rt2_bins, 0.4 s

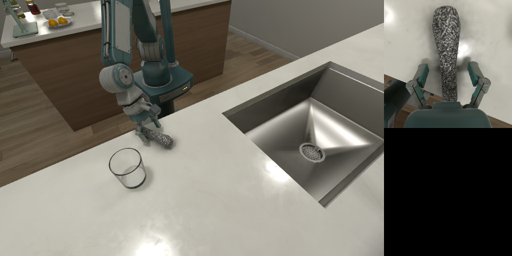R 426 -264 940, 37 13 -92, 33 -94 0, 60. Base. Camera 817 -407 1399, -52 42 -74, 64 76 -2

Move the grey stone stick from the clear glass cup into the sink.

0 131 129 121 128 129 128 221 128 128 128
